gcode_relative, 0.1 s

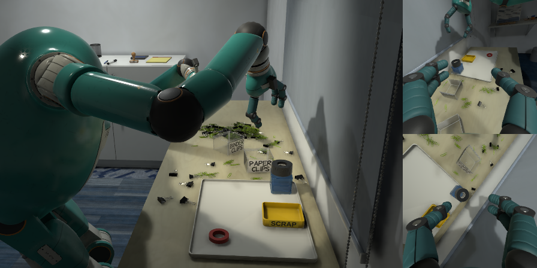R 559 -240 250, 37 34 -86, 79 37 49, 68, tips 0 -43 146, 12 42 147, -12 42 147. L 485 39 229, 9 -97 -21, -98 -4 -21, 80, tips 0 49 145, 12 -48 147, -12 -48 147. Base. Camera 129 -1133 558, 25 90 -35, 96 -27 -2

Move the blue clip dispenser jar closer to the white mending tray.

T1 G91 G1 X8.6 Y2.3 Z-13.7 A-3.4 B1.4 C3.7 S67.9
T2 G91 G1 X-1.7 Y-19.9 Z-14.5 A0.2 B1.1 C-0.9 S80.5
